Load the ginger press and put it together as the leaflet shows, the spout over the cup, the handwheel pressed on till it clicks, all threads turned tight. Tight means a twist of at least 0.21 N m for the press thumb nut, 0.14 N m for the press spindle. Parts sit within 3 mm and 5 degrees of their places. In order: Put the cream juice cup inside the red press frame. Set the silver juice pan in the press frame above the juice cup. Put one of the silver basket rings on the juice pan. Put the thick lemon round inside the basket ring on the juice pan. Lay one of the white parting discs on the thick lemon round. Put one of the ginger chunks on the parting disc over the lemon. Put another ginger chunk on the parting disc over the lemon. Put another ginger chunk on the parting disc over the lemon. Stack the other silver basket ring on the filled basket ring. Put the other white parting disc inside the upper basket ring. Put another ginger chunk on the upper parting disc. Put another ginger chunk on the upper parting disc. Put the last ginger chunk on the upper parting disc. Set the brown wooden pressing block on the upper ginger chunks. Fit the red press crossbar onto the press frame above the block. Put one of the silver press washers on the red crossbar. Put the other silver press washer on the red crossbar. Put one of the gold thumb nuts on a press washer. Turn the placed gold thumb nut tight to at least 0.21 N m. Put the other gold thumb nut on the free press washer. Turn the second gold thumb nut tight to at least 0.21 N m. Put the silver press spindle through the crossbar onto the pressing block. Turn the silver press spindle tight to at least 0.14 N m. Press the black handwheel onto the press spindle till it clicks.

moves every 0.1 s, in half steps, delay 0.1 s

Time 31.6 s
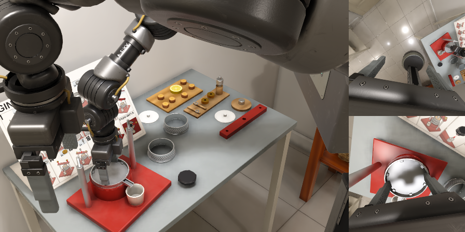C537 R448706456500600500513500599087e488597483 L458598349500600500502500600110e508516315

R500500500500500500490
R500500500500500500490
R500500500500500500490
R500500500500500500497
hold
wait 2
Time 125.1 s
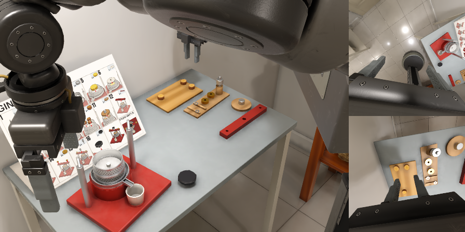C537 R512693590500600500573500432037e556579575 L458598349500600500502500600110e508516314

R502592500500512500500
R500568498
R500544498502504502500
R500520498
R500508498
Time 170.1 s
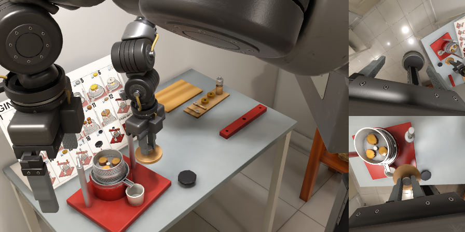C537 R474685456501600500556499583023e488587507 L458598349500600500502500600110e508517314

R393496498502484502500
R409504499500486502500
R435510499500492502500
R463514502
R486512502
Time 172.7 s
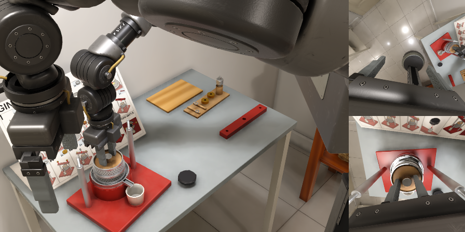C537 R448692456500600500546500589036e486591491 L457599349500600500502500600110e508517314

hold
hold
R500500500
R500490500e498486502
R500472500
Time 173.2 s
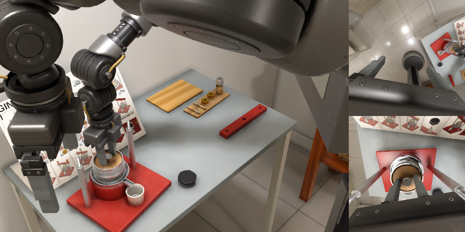C537 R448692456500600500546500589036e486591491 L458598349500600500502500600110e508517314

R519456497500494500500
R552456491500486500500
R584466484500478500500
R605482481500474500500
R613494481500472498518
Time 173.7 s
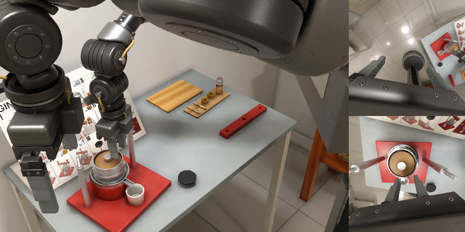C537 R459683453499600500536500593036e486584498 L458598349500600500502500600110e508517314

R619500480500470498500e503500517
R620502486500470498500
R620504498500470500500
R619506518500470498500
R611508539500470498500
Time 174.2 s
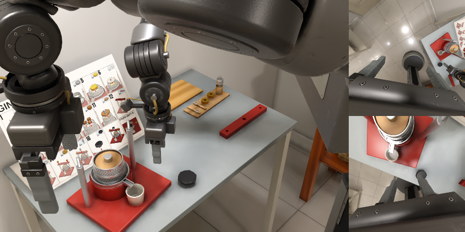C537 R488683451499600500512500599054e487585503 L457599349500600500502500600110e508517314

R599510561500472498500
R588512580500472498500e521512566
R576512590500472498500e529512578
R571512595500470500500e538512590
R571514597500470500500e546514597
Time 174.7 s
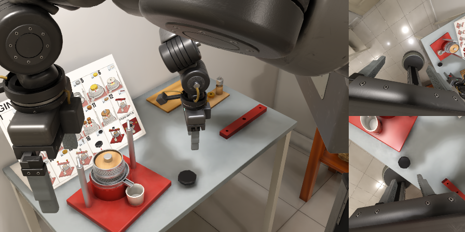C537 R510686468500600500487500599054e491589516 L458598349500600500502500600110e508517314

R570514599500470500500
R568512599500472498500
R568512599500472498500
R569514597500472500500
R571514597500470500500e631514624
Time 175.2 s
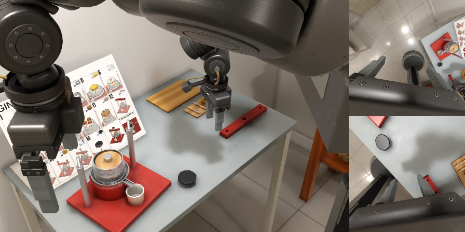C537 R527689491500600500463500593054e507592542 L458598349500600500502500600110e508517314

R568512599500470500500
R568512599500470500500
R568514599500470500500
R567516597500470500500
R565528592500474500500
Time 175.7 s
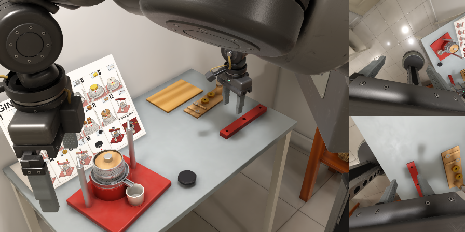C537 R544692515500600500441500581054e542591568 L458598349500600500502500600110e508517314

R561546585500478502500
R549562571500484502500
R530572550
R516570525
R507554509
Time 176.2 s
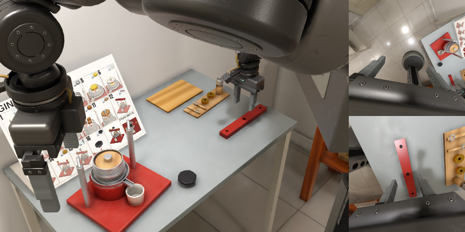C537 R556706533500600501431499572054e564587576 L458598349500600500502500600110e508517314

R502532500
R500514498
hold
hold
hold
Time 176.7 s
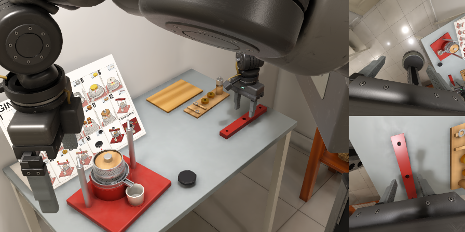C537 R556712533500600500431499572054e562592574 L458598349500600500502500600110e508517314

hold
R498514500
R500530500
R500546500
R502552500
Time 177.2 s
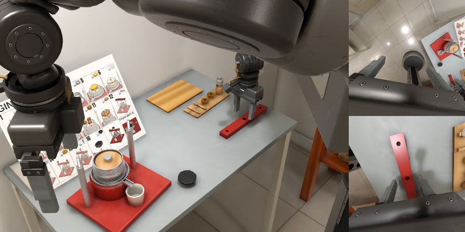C537 R556716533500600500431500572054e561594573 L458598349500600500502500600110e508517314

R500546500
R502532500
R500516500
hold
hold
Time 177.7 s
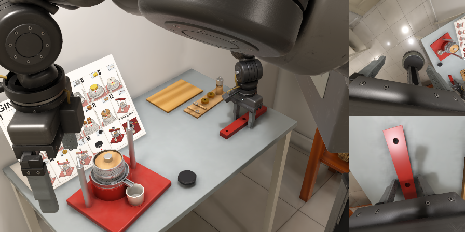C537 R556724533500600500431500572054e557601570 L458598349500600500502500600110e508517314

R500500500500500500470
hold
hold
hold
hold
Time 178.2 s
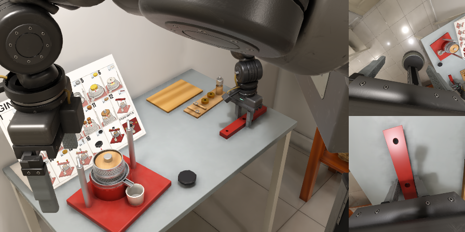C537 R556724533500600500431500572034e557601570 L458598349500600500502500600110e508517314

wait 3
R500480500
R500456500
R500426500
R500404498500498498500
R493388493
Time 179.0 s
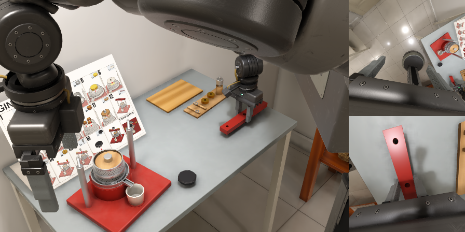C537 R556717533500600500431500572034e560596573 L457598349500600500502500600110e508517314

R480386484498496500500
R464394472
R446406460500496500500
R428422447
R417438441500496500500
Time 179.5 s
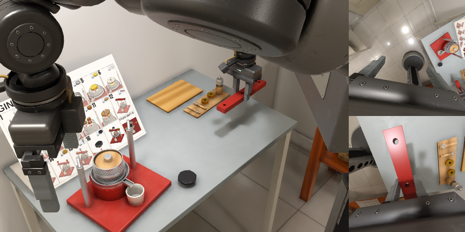C537 R550691529500600499429500571034e566582577 L458598349500600500502500600110e508517314

R409452436500496500500e380516465
R406460433502496500500
R404462431502496500500
R407462429
R408460430500496500500e383480436
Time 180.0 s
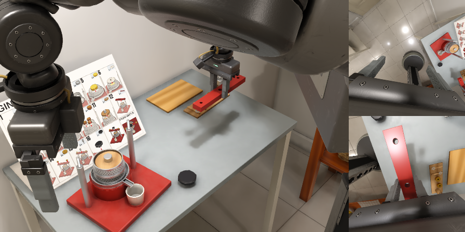C537 R529679514500600500427500568034e539585569 L457598349500600500502500600110e508517314

R408462430500496500500e388464432
R406464431500496500500e395452425
R406468431500496500500e406452421
R405472429e418462421
R405478429500496500500e430474425
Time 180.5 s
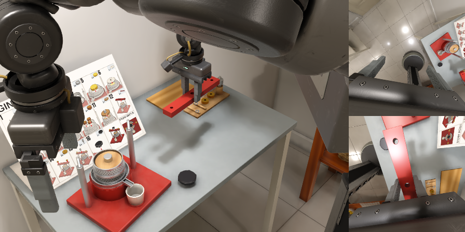C537 R506671497500600500425500566034e513577552 L457598349500600500502500600110e508517314

R405482429500496502500e439484427
R406486431500496502500e446488426
R404490431e447492418
R405492429500496500500e453494419
R403492427e456494413
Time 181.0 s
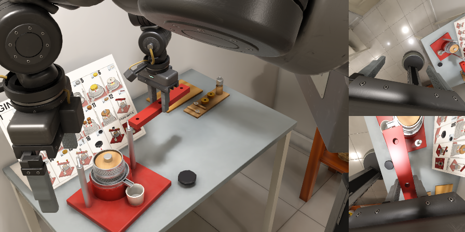C537 R482667480500600500423500564034e497573533 L457598349500600500502500600110e508516314

R405492429500496502500e460494412
R404492431
R408496432500496502500
R415498437
R426504445500498502500
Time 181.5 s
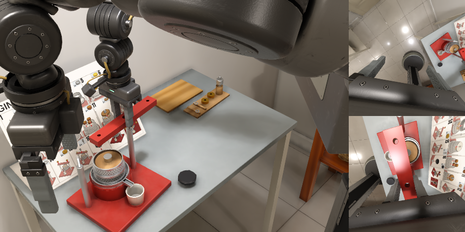C537 R459666463501600500421500562034e487572510 L457598349500600500502500600110e508517314

R449512463
R471516479
R489512494
hold
R502498502
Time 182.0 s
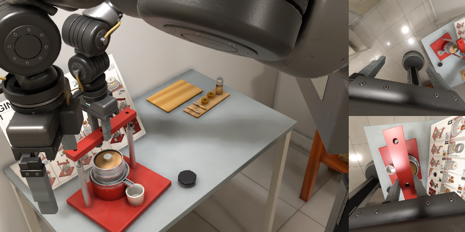C537 R447669454500600500421500561034e484575496 L457599349500600500502500600110e508517314

hold
hold
hold
R500500500
R502504500
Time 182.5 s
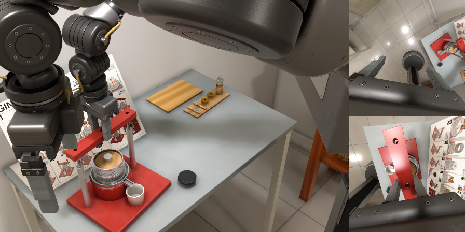C537 R447669454500600500421500561034e484575496 L457598349500600500502500600110e508517314

R502508500
R502508500
R500508500
R500508500
R502508498
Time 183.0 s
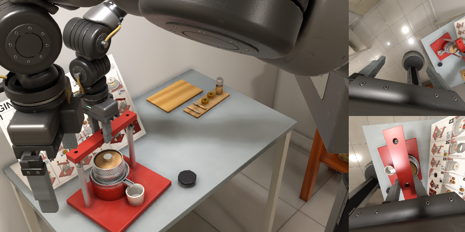C537 R447671454500600500421500561034e484576495 L457598349500600500502500600110e508517314

R502508500
R502508500
R502510500500500498500
R500510500
R500510500
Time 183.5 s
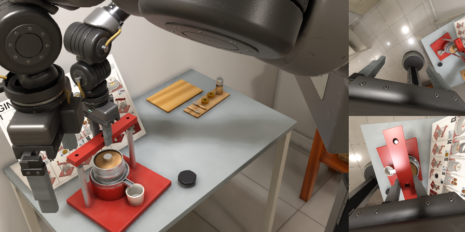C537 R447674454500600500421500561034e484578494 L457598349500600500502500600110e508517314

R500508500
R502506500
R502506500
R500508500
R500510500
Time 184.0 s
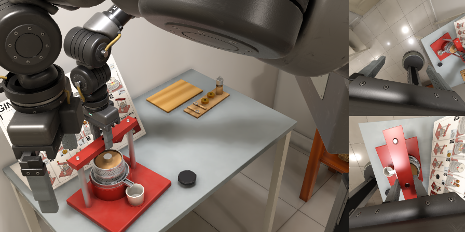C537 R447677454501600500421500561034e485580494 L457598349500600500502500600110e508517314

R500510498
R502506500
hold
R502502500500500500512
hold
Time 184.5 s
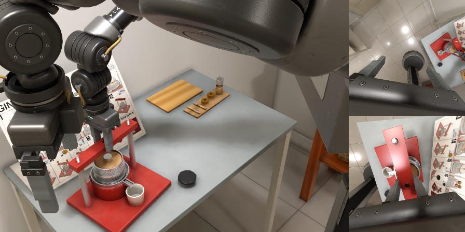C537 R447679454500600500421500561034e485582493 L458598349500600500502500600110e508517314

hold
hold
hold
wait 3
R500478500
R502456502
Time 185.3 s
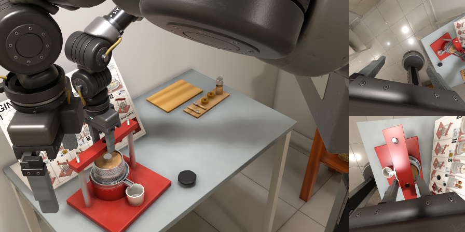C537 R447679454501600500421500561046e485582493 L458598349500600500502500600110e508517314

R510430514500510502500
R523420530500522500500
R541426558500532500500e510436583
R558442579500536500478e523444601
R567460595500536500500e533456613
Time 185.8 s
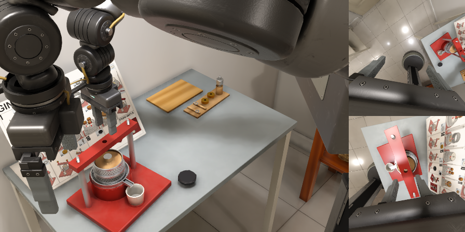C537 R451664460500600500429500570046e486571504 L457598349500600500502500600110e508517314

R571472597500536498500e540462610
R571478597500536498500e546468601
R575482598500536498500e555478607
R573484598500536498500e561488604
R572486600500536498500e568492601
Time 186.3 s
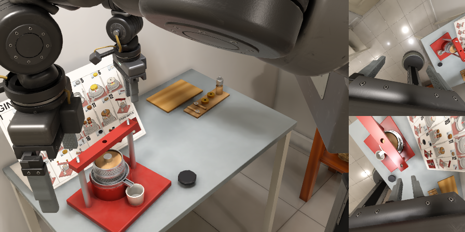C537 R468657483499600500453500588024e496562530 L458599349500600500502500600110e508517314

R574492600500536498500e573498594
R574496600500536500500e583502595
R573504598500536500500e588506590
R573510598500536498500
R571514595500536498500
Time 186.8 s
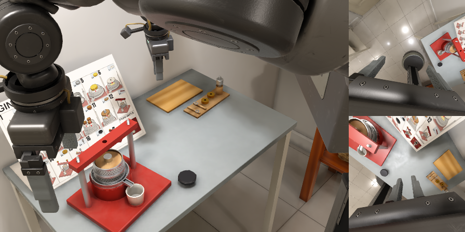C537 R486655507499600500482500598024e515562554 L458598349500600500502500600110e508517314

R571518597500536498500
R571520595500534500500
R571524595500534500500
R569534593500536500500
R564548586500536500500
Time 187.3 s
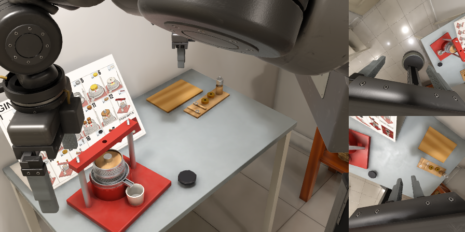C537 R503660531500600500512500599024e542567571 L458598349500600500502500600110e508516314

R553570572500536500500
R541590558500536500500
R523606534502536500500
R511614518502536500500
R503620505500536500500
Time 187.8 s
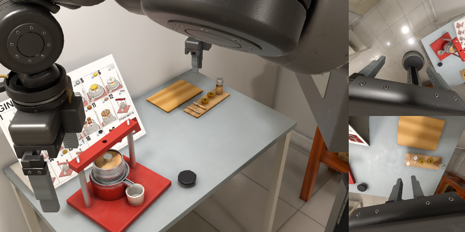C537 R515678547500600500542500591024e556574576 L458598349500600500502500600110e508516314

R500620500500534500500
R500610498500530502500
R500594498500526502500
R500570498500518502500
R499546496
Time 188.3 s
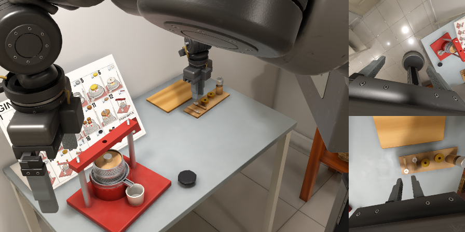C537 R516706548501600500565500576024e546586571 L457598349500600500502500600110e508516314

R498522498
hold
hold
hold
R500512500
R498524500
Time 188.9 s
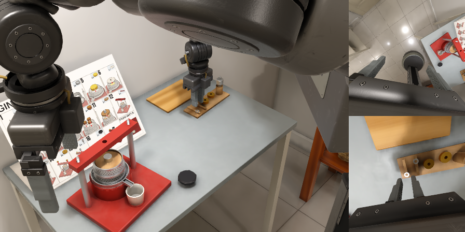C537 R516712548500600500568500574024e543590569 L458598349500600500502500600110e508516314

R498536498
R498538498
R500536498
R500526500
hold
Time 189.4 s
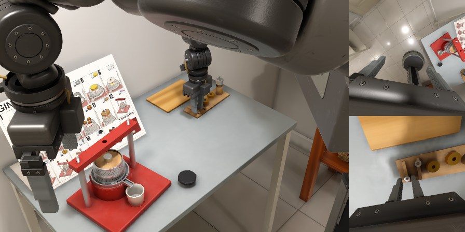C537 R516720548500600500568500574024e540596566 L457598349500600500502500600110e508516314

R500504500
hold
R500500500500500500487
hold
hold
hold
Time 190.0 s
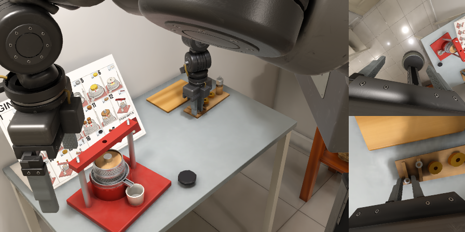C537 R516721548500600500568500574017e540597566 L458598349500600500502500600110e508516314

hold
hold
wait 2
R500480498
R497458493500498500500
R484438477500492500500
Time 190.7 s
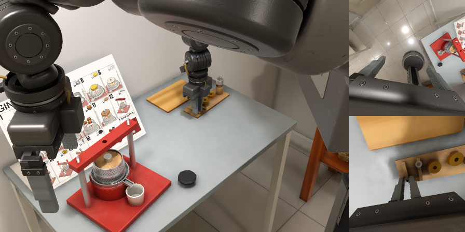C537 R515719547500600500567500574015e540596566 L457598349500600500502500600110e508516314

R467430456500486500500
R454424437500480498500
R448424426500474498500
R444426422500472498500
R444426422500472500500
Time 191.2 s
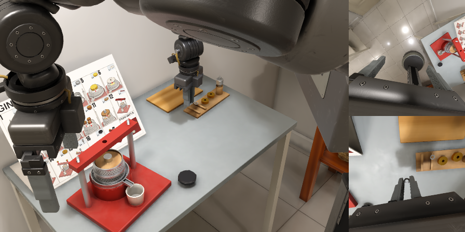C537 R506702535500600500555500583016e537588567 L458598349500600500502500600110e508516314

R442428421500472500500
R443430419500472500500
R441432417500472500500
R439436415500472498500
R437442414500474498500
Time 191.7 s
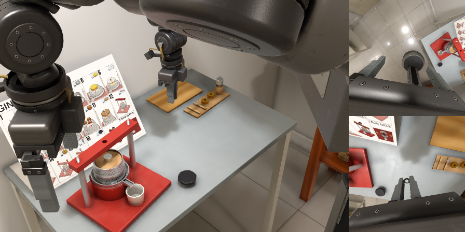C537 R492684515500600500534500594015e522582559 L458598349500600500502500600110e508516314

R436448412500474500500e421468430
R435452408500472500500e424470424
R435458408500472500500e427476417
R435462406500472500500
R433464407500472500500
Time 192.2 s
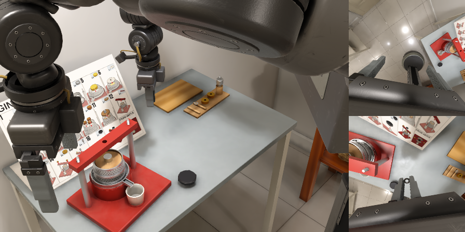C537 R476672493500600500512500599015e504576542 L458598349500600500502500600110e508517314

R437470414500476500500
R448480426500480502500
R463496445500488502500
R477506468
R490510486
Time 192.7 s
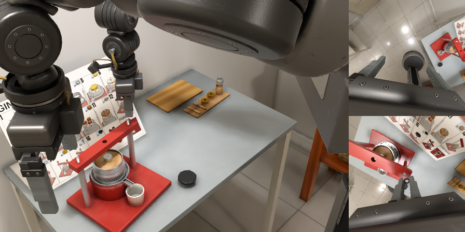C537 R463668475500600500495500600015e492572523 L457599349500600500502500600110e508517314

hold
hold
hold
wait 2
R500504500
R500508502
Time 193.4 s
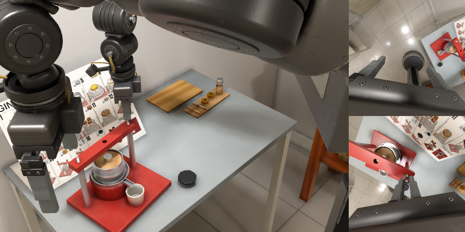C537 R462669474500600500495500600015e491573521 L458598349500600500502500600110e508517314

R500510502
R500510500
R500510498
R500510498
R500510500
